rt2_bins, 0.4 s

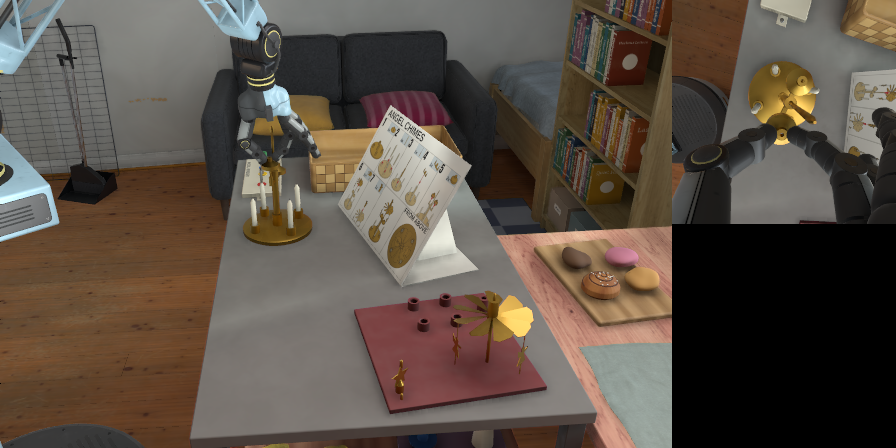R 679 -30 216, 12 13 -98, 93 -37 6, 10, tips 0 -20 176, 30 103 172, 0 13 178, -30 103 172. Camera -63 -1254 798, 53 70 -48, 79 -61 -2

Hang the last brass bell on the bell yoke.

0 128 128 121 127 127 128 255 128 130 127 128 128 128 128 128 128 128 128 128
